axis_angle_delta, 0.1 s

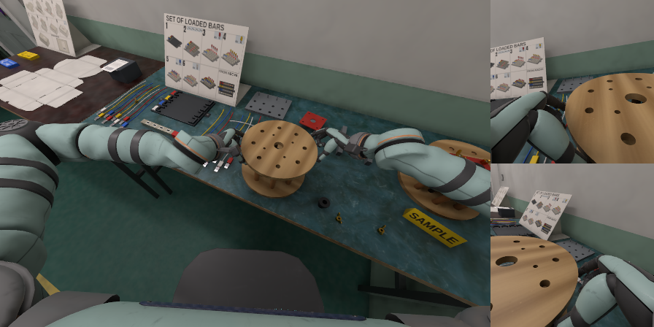R 463 -177 109, 4 59 -81, 100 3 8, 52, tips 16 -7 103, 13 80 106, 5 37 63. L 449 24 111, 12 -57 -81, -99 -8 -8, 57, tips 14 7 102, 13 -90 104, 5 -37 63. Base. Head 3 49. Camera 139 3 499, 55 3 -83, 5 -100 -1

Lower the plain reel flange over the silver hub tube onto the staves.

right position: 0.0 0.2 -0.1; rotation: 0.18 0.43 0.89 0.1; gripper: 5.1; thumb: 0.3 0.1 0.0; index: 0.1 -0.2 0.0; middle: 0.0 0.0 0.0
left position: 0.1 0.0 0.0; rotation: 0.53 -0.15 0.84 0.3; gripper: 5.6; thumb: 0.3 0.0 0.1; index: 0.1 0.1 0.0; middle: 0.0 0.0 0.0
base: 0.0 0.0 0.0
